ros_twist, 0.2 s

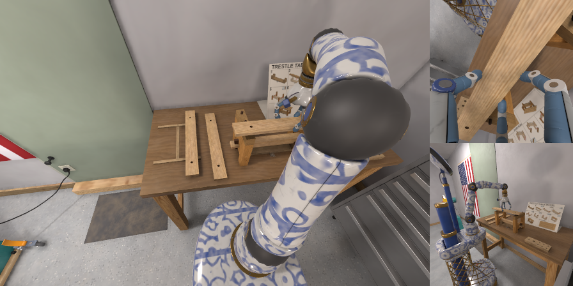R 414 -205 238, 0 -1 -100, 100 0 0, 71, tips 0 -45 147, 36 23 146, -36 23 146. Base. Camera 16 140 642, 63 -9 -77, -14 -99 0

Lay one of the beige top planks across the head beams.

twist: {linear: {x: 0.004, y: -0.001, z: -0.021}, angular: {x: 0.00, y: 0.00, z: 0.00}}
gripper: {position: 0.056}
thumb: {thumb_x: 0.000, thumb_y: 0.000, thumb_z: 0.000}
index: {index_x: 0.000, index_y: 0.000, index_z: 0.000}
middle: {middle_x: 0.000, middle_y: 0.000, middle_z: 0.000}
cmd_vel: {linear: {x: 0.000, y: 0.000}, angular: {z: 0.00}}
